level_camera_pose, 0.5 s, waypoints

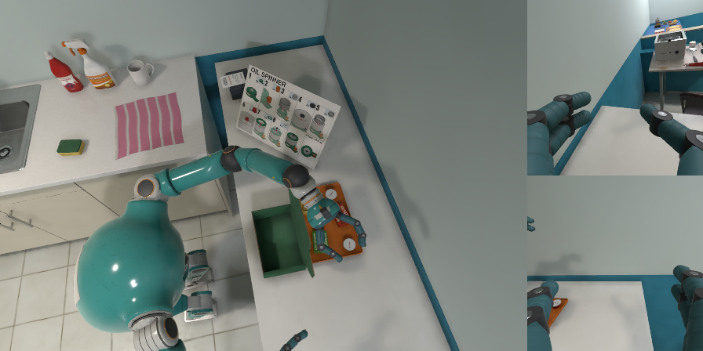R 81 864 -73, 95 10 31, 31 2 -95, 126, tips 0 -74 146, 12 72 147, -12 72 147. L 190 808 199, 57 28 -77, -82 29 -50, 54, tips 0 37 145, 12 -35 146, -12 -35 146. Base. Camera 1164, -4 89 46, 100 4 0
R520716232595510531531502405126t500500500i500500500m500500500 L548702300557528423418529450054t500500500i500500500m500500500 B500500500

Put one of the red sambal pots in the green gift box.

R533724251587535536541492409091t500517500i500477500m500477500
